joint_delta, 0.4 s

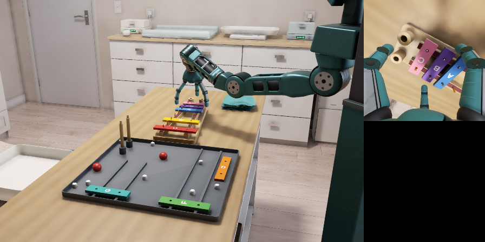R joints -22 71 47 -40 -94 -126, 685 153 854, 5 -5 -100, -72 69 -7, 141, tips 0 -79 152, 68 39 153, -68 39 153. Torso joints 435. Base. Camera -711 993 1366, 82 -46 -35, -49 -87 0

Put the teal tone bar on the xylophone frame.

R500569468498471475507t500490498i507504499m493504499 B500500500
